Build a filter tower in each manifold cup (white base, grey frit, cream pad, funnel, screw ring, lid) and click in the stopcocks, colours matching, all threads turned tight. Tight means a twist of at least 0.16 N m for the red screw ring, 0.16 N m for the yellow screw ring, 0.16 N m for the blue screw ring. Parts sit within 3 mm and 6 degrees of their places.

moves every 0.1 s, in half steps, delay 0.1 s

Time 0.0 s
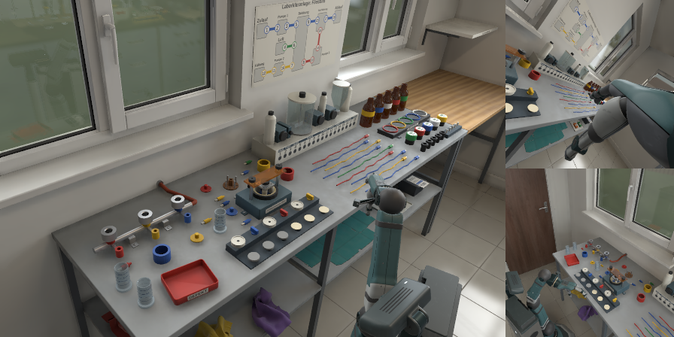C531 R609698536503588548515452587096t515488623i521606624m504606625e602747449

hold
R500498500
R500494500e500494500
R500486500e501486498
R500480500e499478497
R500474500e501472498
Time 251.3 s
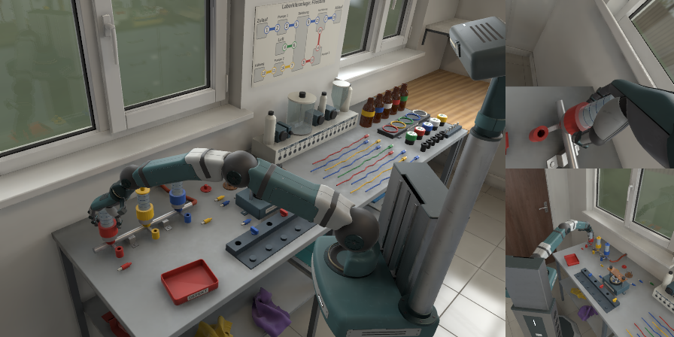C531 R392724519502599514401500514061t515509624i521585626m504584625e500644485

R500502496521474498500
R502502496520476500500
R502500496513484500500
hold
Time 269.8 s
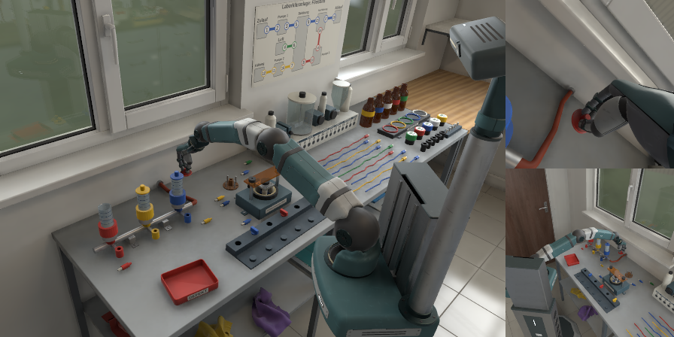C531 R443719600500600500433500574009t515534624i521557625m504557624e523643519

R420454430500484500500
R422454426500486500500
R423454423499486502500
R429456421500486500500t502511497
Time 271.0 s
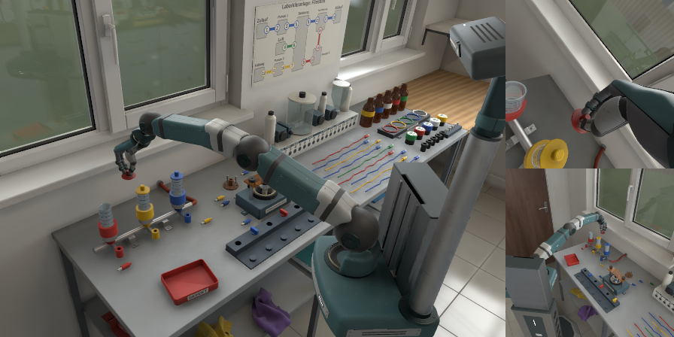C531 R402693549500600500412500547008t515534624i521557625m504557625e508639497

R459492393500484500500
R466494396500484500500
R472500403500486500500
R479518426500490500500
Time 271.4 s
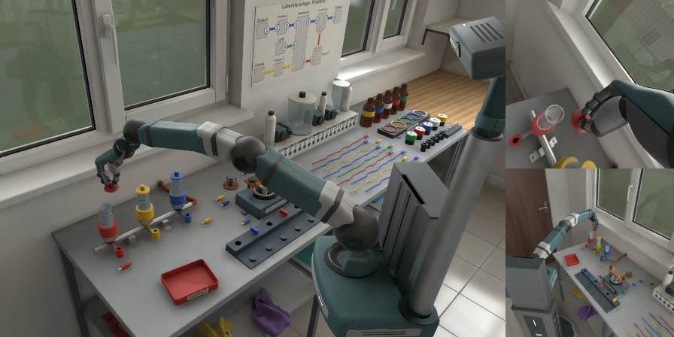C531 R395692528500600500407500537008t515534624i521557625m504557625e505635489

R488530455500494500500
R495530478
R498516490
R499506497
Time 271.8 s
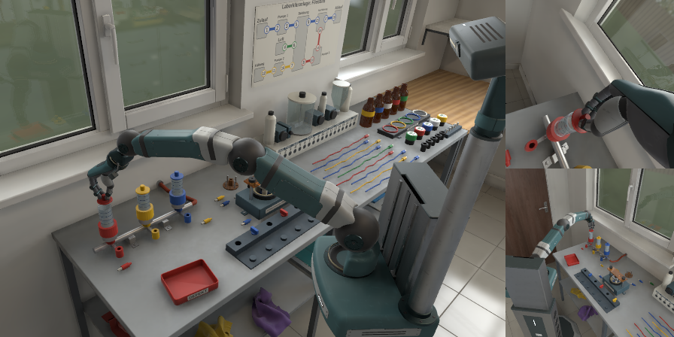C531 R392697519500600500406500533008t515534624i521557625m504557625e504634484

hold
R500500500500500500500
R500500500
hold
R500508500
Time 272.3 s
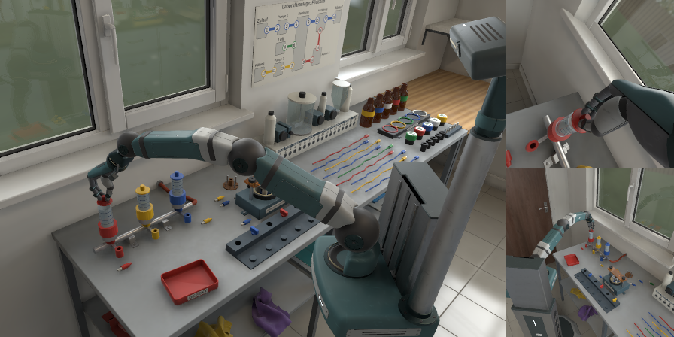C531 R392697519500600500406500533008t515534624i521557625m504557625e504634484

R500518500
R500524500
R500522500i499491497m501496498
R500516500
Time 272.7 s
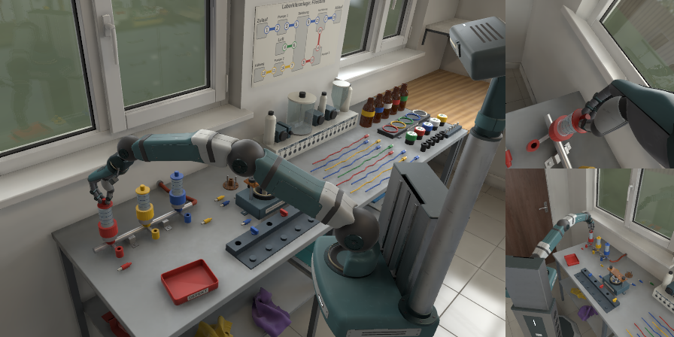C531 R392701519500600500406500533008t515534624i521557625m504557625e503635484

R500510500
hold
hold
hold
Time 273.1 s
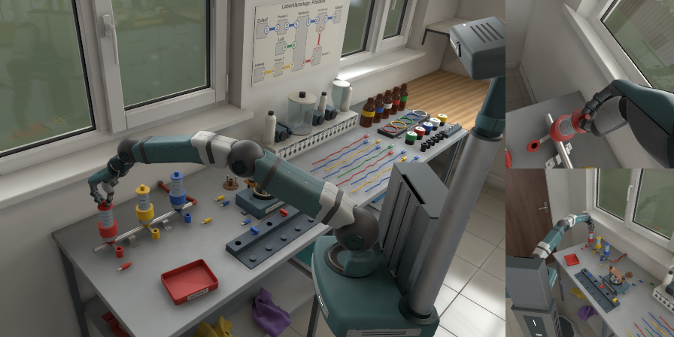C531 R392702519500600500406500533008t515533624i521556625m505557624e503636484

Rt501508498i499495498m500498499
R500500500t500502500i500499500m500499500
Rt500498500i500502500m500502500
Rt500497500i500503500m500504500
Rt500494500i500509500m500507500
Rt500491500i500512500m500510501
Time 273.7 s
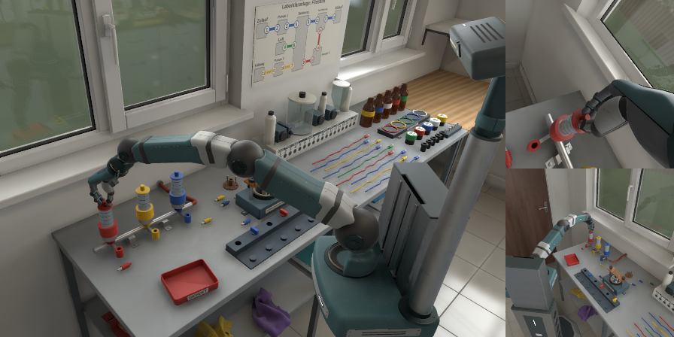C531 R392702519500600500406500533013t515531624i521559625m505559624e503636484

Rt500495500i500509500
Ri500504500
hold
R502494501t500494500i500505500m500507500
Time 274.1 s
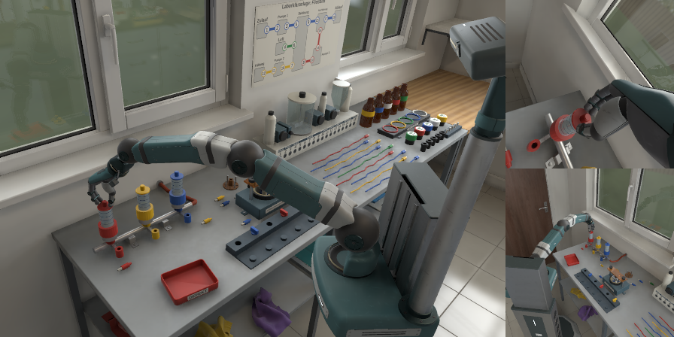C531 R392702519500600500406500533030t515524624i521570625m505568625e503636484

R504478502t500491500i500509500m500510500
R510460502500502500500
R529454504
R551460508500504500500
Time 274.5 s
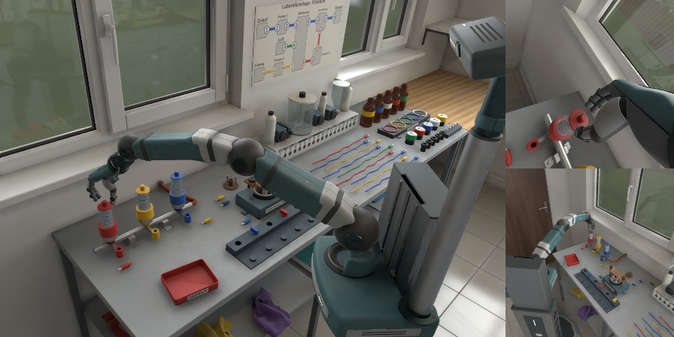C531 R393698519500600500406500533045t515517624i521577626m504577625e504634484

R577482514499508502500
R597504519497512501500
R609516522496516500500
R611518523495518502500
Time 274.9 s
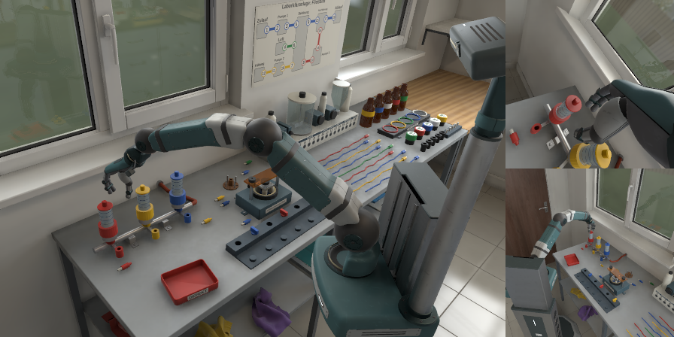C531 R407694522499600500408499538048t515516624i521579625m504578625e515617483

R613518523495520502500
R614518526495520502500
R613520528494522504500
R612520530494526504500
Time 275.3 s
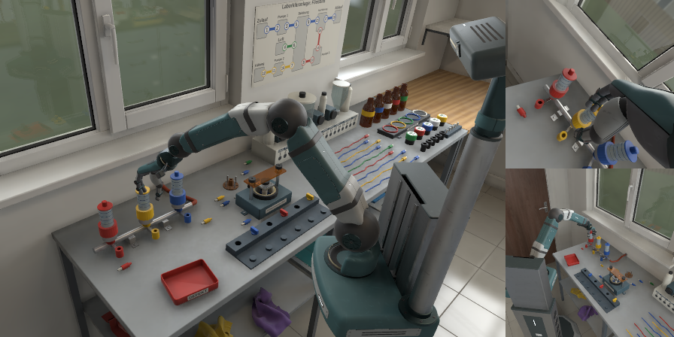C531 R430697527496600496414498551048t515516624i521579625m504579625e529604482

R613518532492528503500
R612518534493528506500
R612518534493530506500
R611518536493530506500
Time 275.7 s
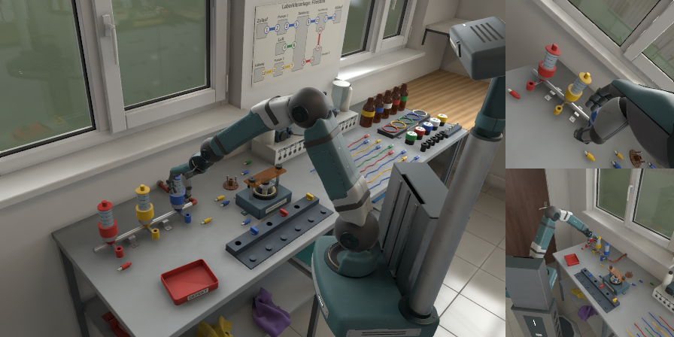C531 R453701533490599493425498567048t515516624i521579625m505579625e541596482

R610518538493532506500
R610518538492534507500
R612518539494536508500
R613518541495536506500
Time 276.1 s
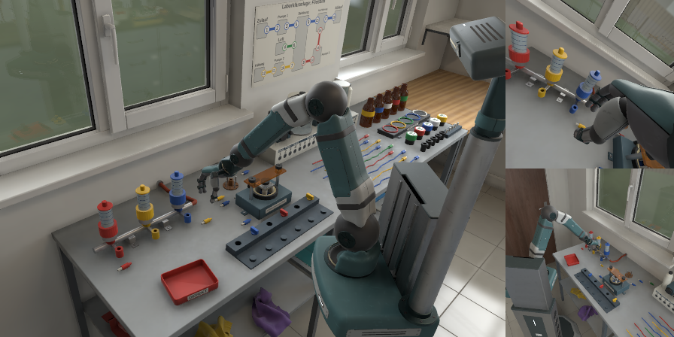C531 R476705539483598491443498582048t515516624i521579625m505579625e551592482

R612518543495536506500
R610518544495536506500
R611520545497538507500
R611520547497538507500
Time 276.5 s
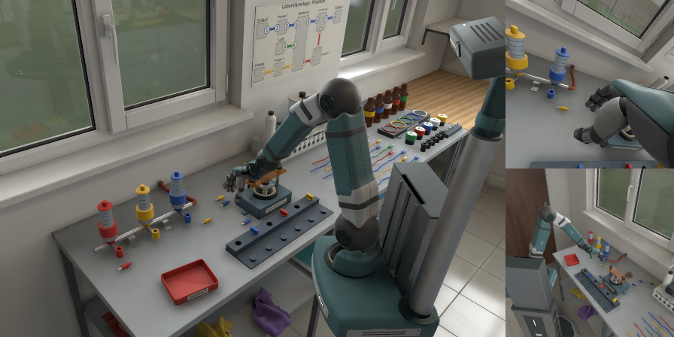C531 R498709547475596492467499594048t515516624i521579625m505579625e558590482

R606524547497536505500
R602530545498534504500
R599544544498532504500
R596556544501530503500
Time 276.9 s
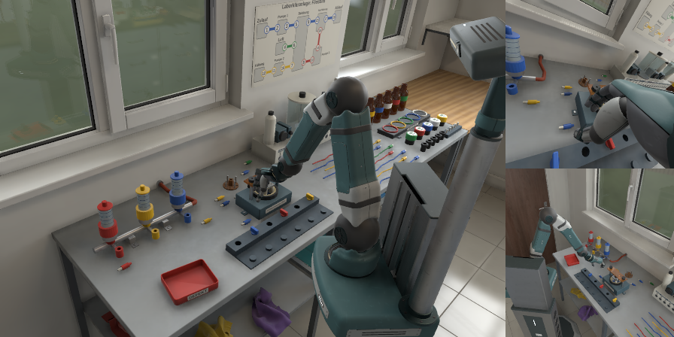C531 R518714556468595498492500600048t515516624i521579625m505579625e563591487

R594562545501528503500
R589562541500526500500
R573556534500520500500
R552548526501512498500
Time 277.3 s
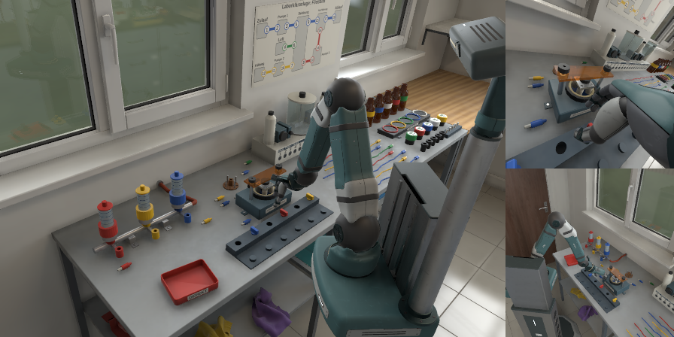C531 R536725564466594504513500599048t515516624i521579625m505579625e564596500

R528532515501506498500
R513518506
hold
hold
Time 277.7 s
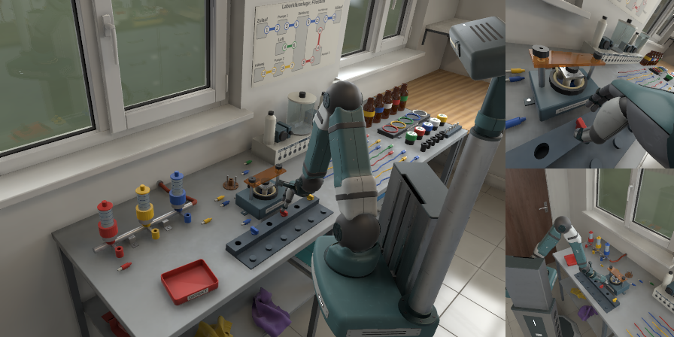C531 R543732568467594506518500598048t515516624i521579625m505579625e565601507

hold
hold
R502512501
R502526501
R500536500
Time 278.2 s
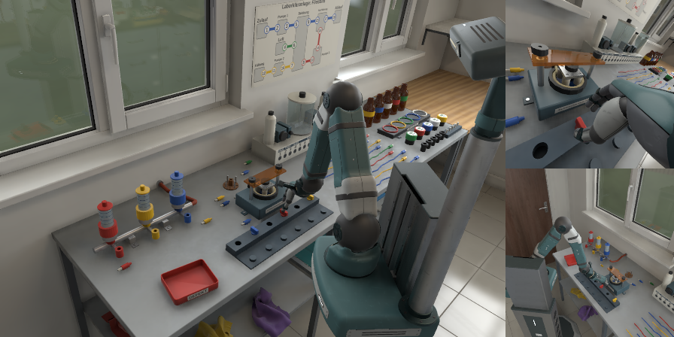C531 R544733568467594506519500598048t515516624i521579625m505579625e565602508

R500538500
R500528500
R500514500
hold
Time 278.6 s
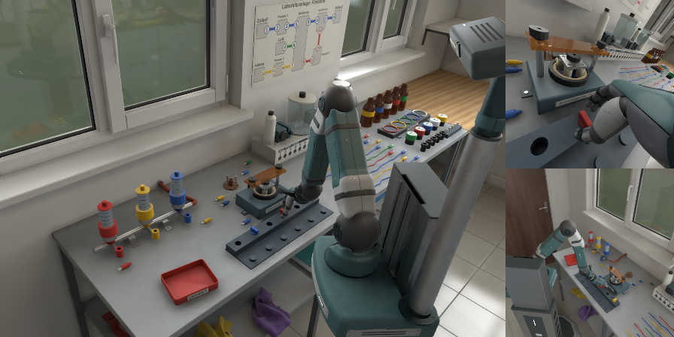C531 R544741568467594506519500598048t515516624i521579625m505579625e564607514

hold
hold
Rt501513500i500488500m500488500
hold
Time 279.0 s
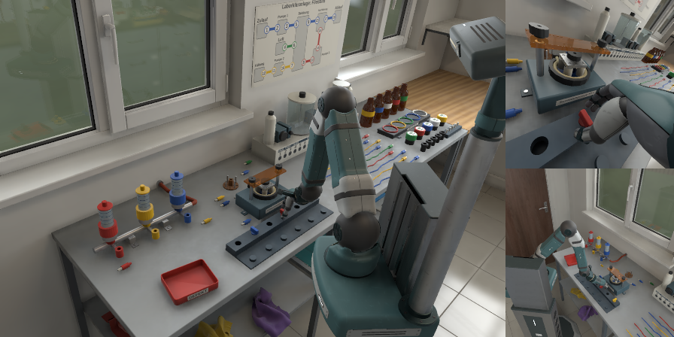C531 R544741568467594506519500598047t515516624i521578626m505578625e564607515

Rt500508500m500492500
Rt500504499i500497499m500499499
R498502499499492493500t500502500i500497500m500497500
R496502498499482484500t500502500i500498500m500498500
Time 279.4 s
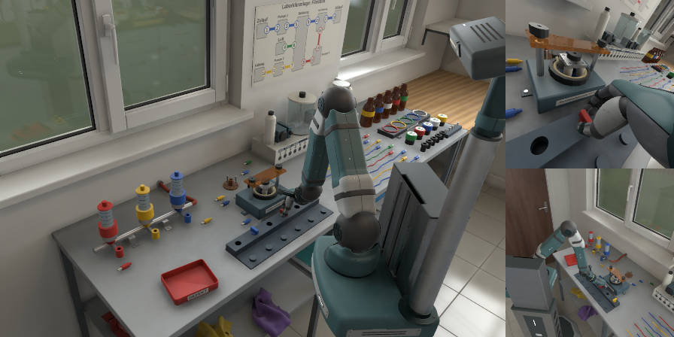C531 R544741568468594506518500598024t515528624i521566625m505568625e564607515

R496500498498476479500t500505499i500496499m500497499
R496498500498474479500t500501500i500499500m500499500
R496498500498474479500t500504499i500497499m500498499
R496498500499474482500t500499500i500501500m499500500
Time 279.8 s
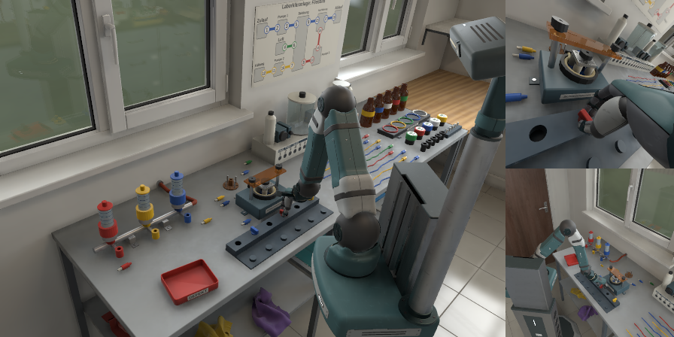C531 R543741568481598501501500600019t515531624i521564625m505565625e563606514

R496500500501476483500
R496500500501474483500t500497501m500500501
R496500500502474481500i500500501
R496500500504474482500
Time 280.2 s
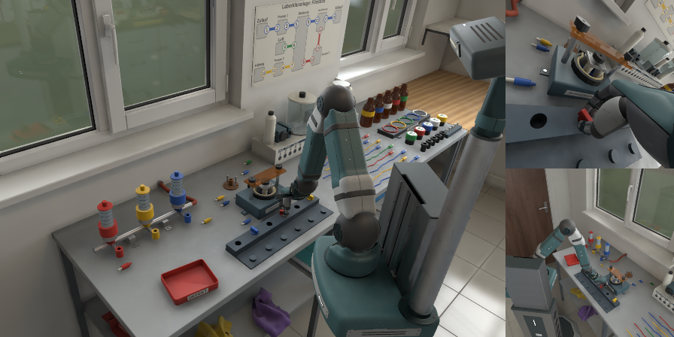C531 R543741568494600499482500598020t515530624i521564625m504565625e563606513

R496500498506474483500
R497500497506474483500
R497500497506474483500
R496500498506476483500
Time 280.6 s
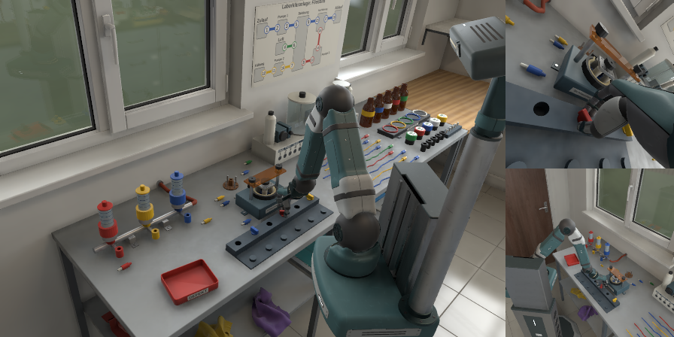C531 R543741567506600503464500593020t515529624i521564626m504564625e562606512

R496500498508476484500
R497500497509474485500
R497502497509474485500
R497502497509476485500
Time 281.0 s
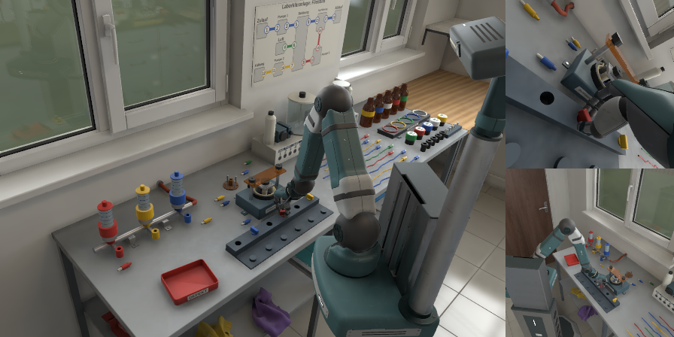C531 R543741567517598511447500585020t515529624i521564626m504564625e561606512

R497502497511476485500
R497500497511476485500
R499500497509484491500
hold
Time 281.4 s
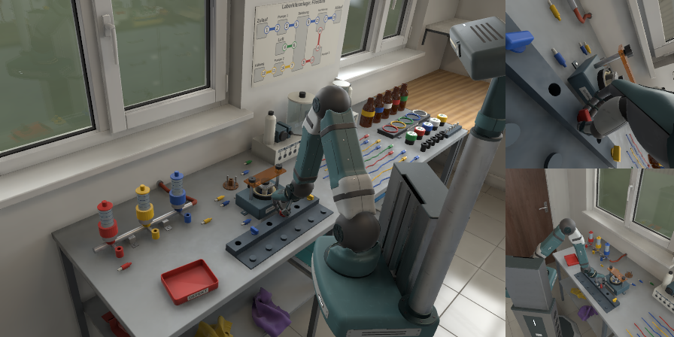C531 R543741567525594522434500575020t515529624i521564626m504564625e560606512

hold
hold
R498500499t500506500i500494500m500495500
hold
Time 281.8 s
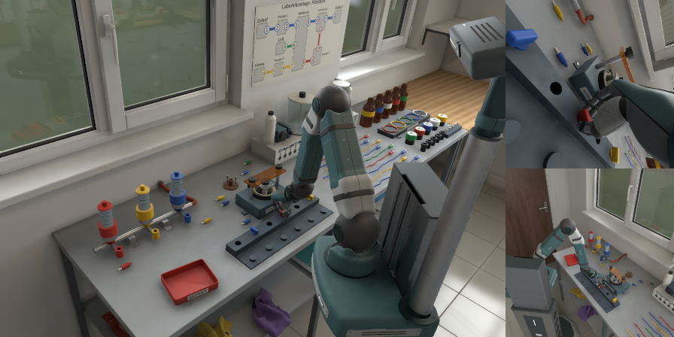C531 R543741567525594523433500574020t515529625i521564626m504564626e559606512

Rt500505500i500493500m500494500
Rt500505500i500498500m500494500
R500500500t499500500i500499499m500494500
R500500500t500507498i499492498m500498499
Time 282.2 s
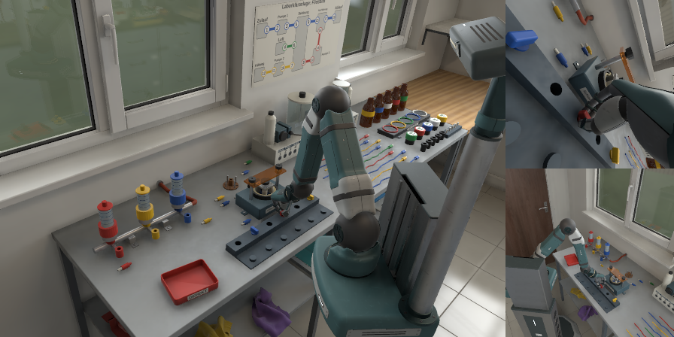C531 R543741567525594523433499574009t515534625i521559626m504557626e559606512

Rt502521492i499483494m500494496
Rt504534484i498476489m500490494
Rt505537480i498474487m501488493
Rt505537480i497474487m501487493
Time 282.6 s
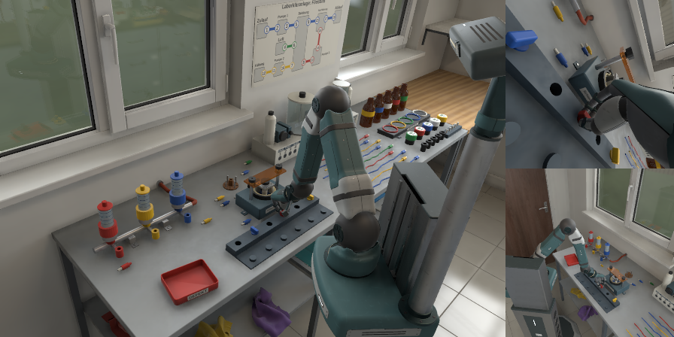C531 R542741567525594523433499574006t515536624i522556626m504557625e559606512

Rt505536481
hold
R500488500
R503468499
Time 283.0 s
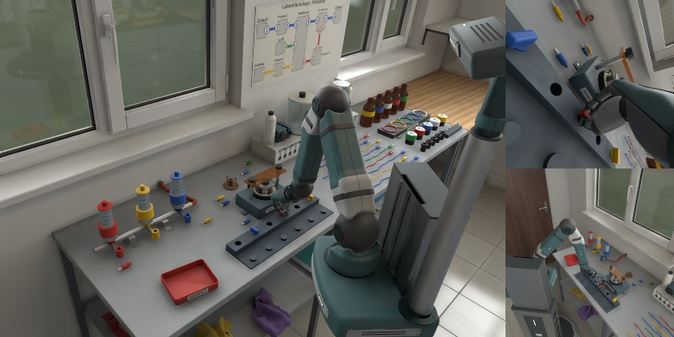C531 R542741567525594523433500574005t515536624i521557626m504557625e559606512

R497448497500498500500
R486432491500496500500
R465436481500490500500
R440454468500482500500
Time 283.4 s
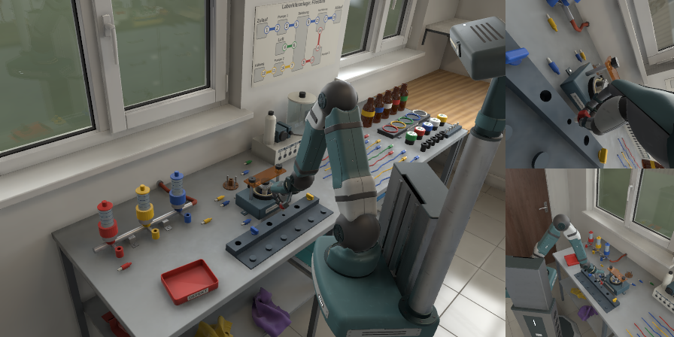C531 R540730566524594523432499573005t515536624i521557626m504557625e561600504

R416474457500476500500
R404486449500474500500
R399492447499472502500
R396496443499472502500
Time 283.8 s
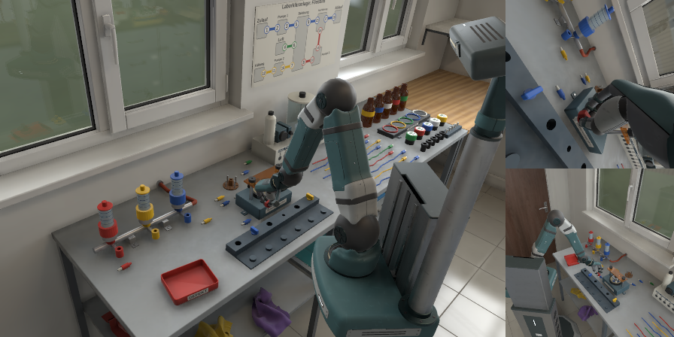C531 R521725556519594528419499558005t515536624i521557626m504557625e556595494

R394498444501472503500
R394498444501472503500
R394498442501472503500
R394500442501472503500
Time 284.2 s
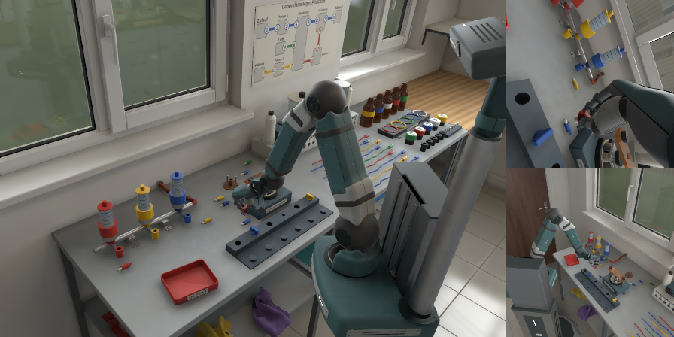C531 R503724546513594531410498543005t515536624i521557626m504557625e551595491

R394500442501474503500
R392500443500476504500
R394500442500476504500
R394500442501478503500
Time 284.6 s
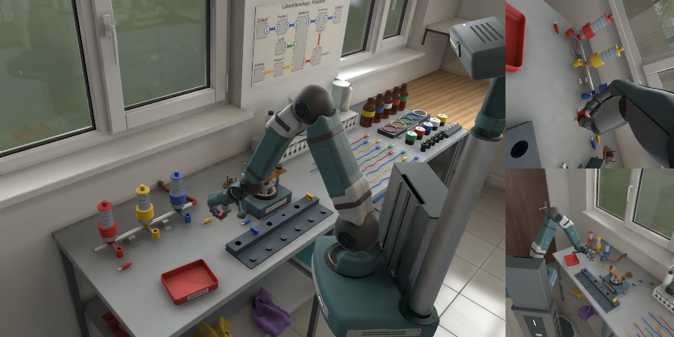C531 R482724535506594534403497526005t515536624i521557626m504557625e543597487

R394500442499478502500
R394500442500480504500
R395500441500480504500
R397498441500480504500
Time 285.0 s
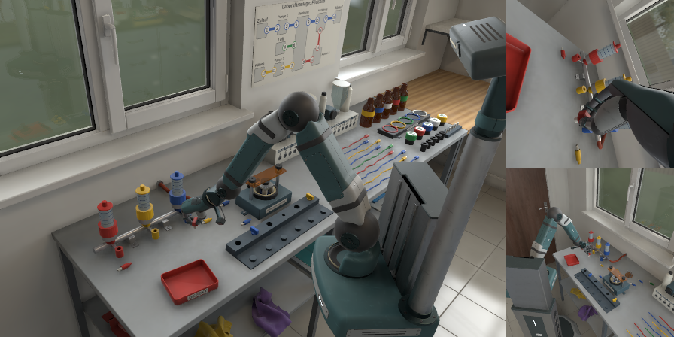C531 R460724524499594534401495511005t515536624i521557626m504557625e534601484

R396498443499482502500
R398500444499484502500
R398500444500484504500
R398498444500484504500
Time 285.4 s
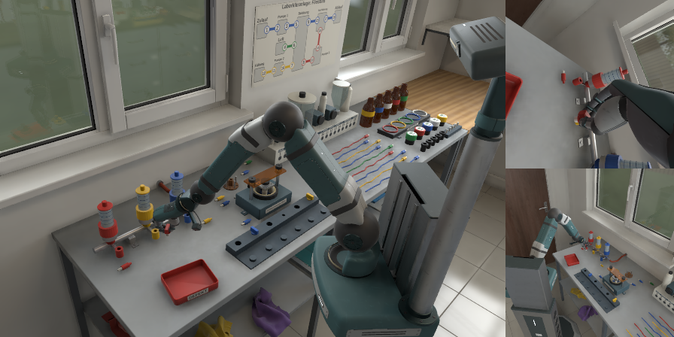C531 R439723513493594534400494498005t515536624i521557626m504557625e525606480

R398498444499484502500
R400498445499486502500
R409504458499490502500
R422512482499494502500
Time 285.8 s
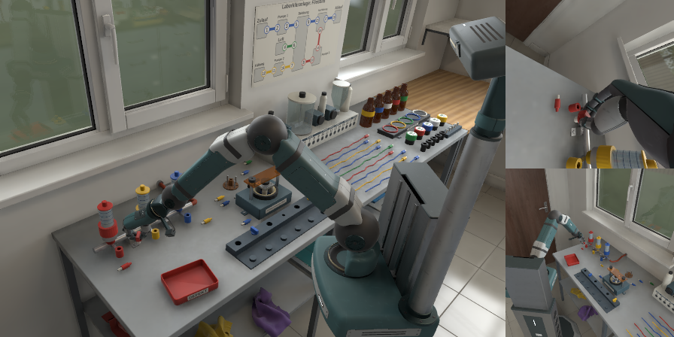C531 R418723502489594533401493488005t515536624i521557626m504557625e516613476

R437520508
R450526527501502503500
R466524531
R482514520500502500500
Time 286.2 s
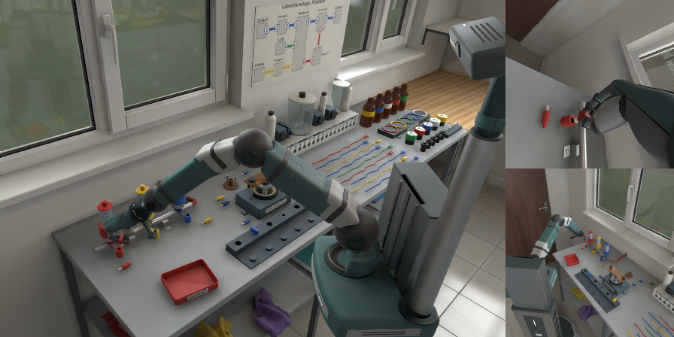C531 R406728505489594533401492487005t515536624i521557626m504557625e508624477

R491504509
hold
hold
hold
R494508504498502499500
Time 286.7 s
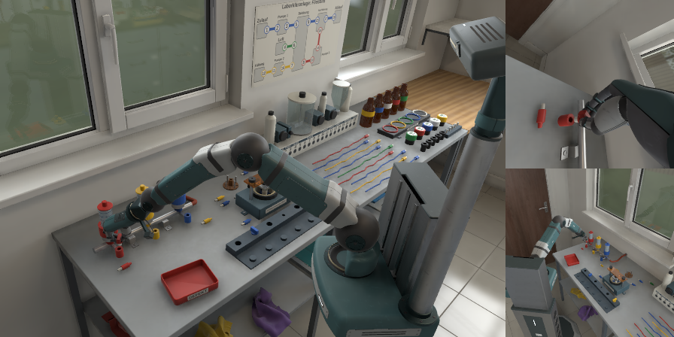C531 R404729507489594533401493488005t515536624i521557626m504557625e506627478

R490516507496504498500
R490524507
R494526504498502499500
R497526501
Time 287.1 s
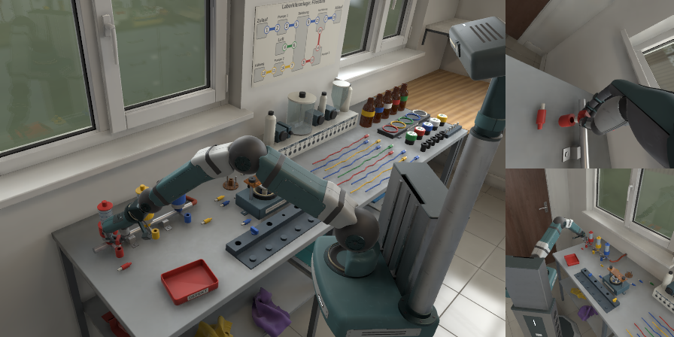C531 R403733508491594531401494490005t515536624i521557626m504557625e504631479

R500524500
R500520500
R500518500
R500518500
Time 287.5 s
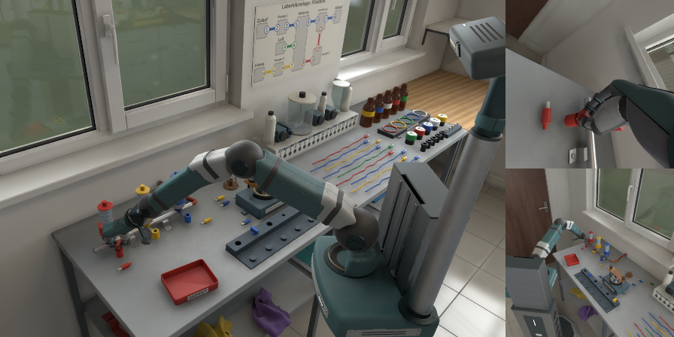C531 R402737508491595531401494490005t515536624i521557626m504557625e503634479

R500518500
R500522500
R500526500
R500530500
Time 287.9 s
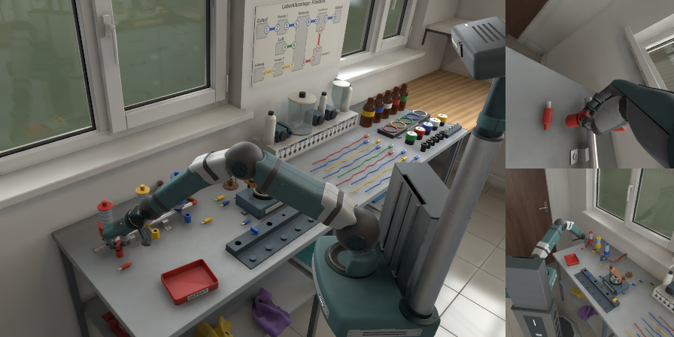C531 R402738508490594531401493490005t514536624i521557626m504557625e502635479

R500536500
R499538502
R501540503
R501530503
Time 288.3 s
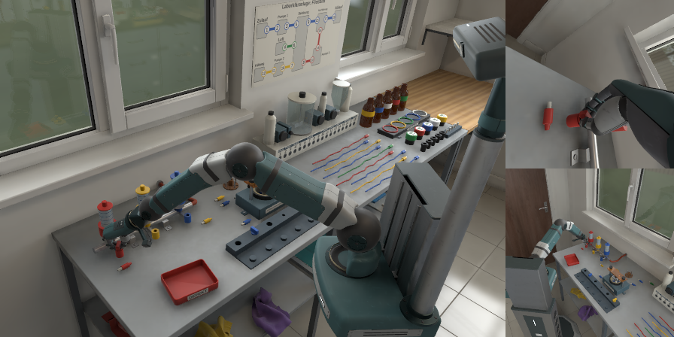C531 R402738508489594531401492490005t514536624i521556626m504557625e502635479

R501518503
R499506502
R500496500
R502494501
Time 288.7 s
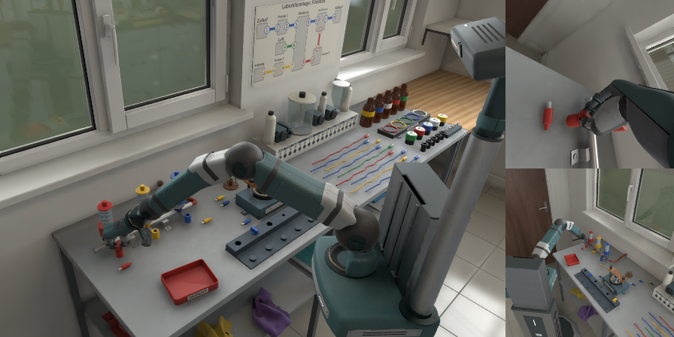C531 R402738508490595531401493490005t514536624i521556626m504557625e502634479

hold
hold
Rt502519493i499486495m500493497
R499498502t500499500i500499500m500499500
Rt500498500i500502500m500502500
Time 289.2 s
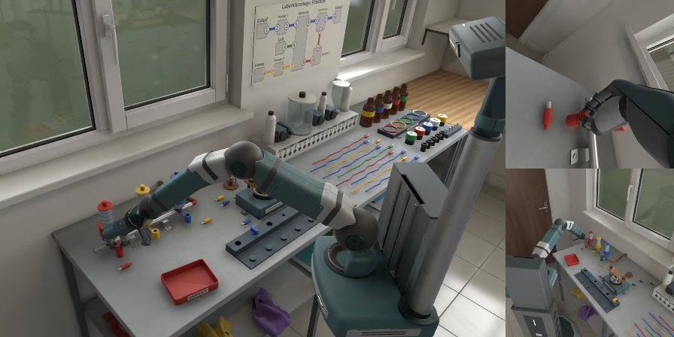C531 R402737508491595531401494490007t515536624i522557626m504557626e502634479

Rt500497500i500504500m500504500
Rt500495499i499507499m500507499
Rt500495500m500505500
Rt500497500i500503499
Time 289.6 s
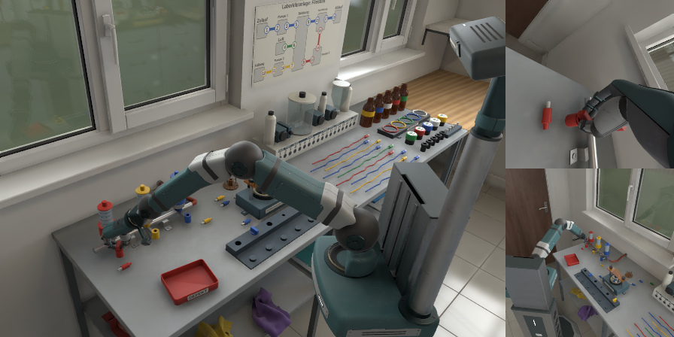C531 R402737508491595531401493490017t515531624i521563626m504563625e502634479

R501496498t500500501
R501480498
R503460497
R516452483500498500500
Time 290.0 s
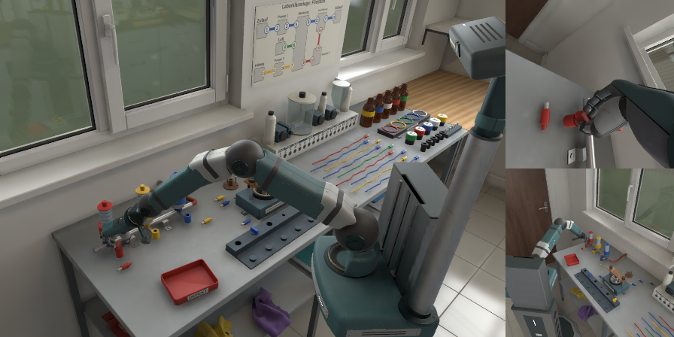C531 R402735508491595531401494490020t515530625i521564625m504564625e503633479

R534452469500496500500
R550458468
R561466482498500499500
R574476512498506499500
